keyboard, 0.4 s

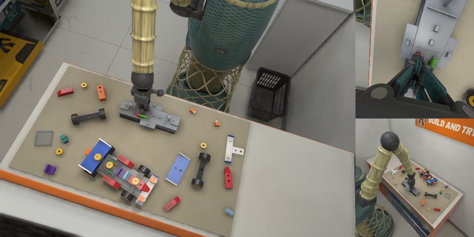R -47 1010 508, 0 100 0, -29 0 -96, 0. Base. Camera 1083, 10 91 41, 99 -11 0

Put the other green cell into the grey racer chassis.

> r12
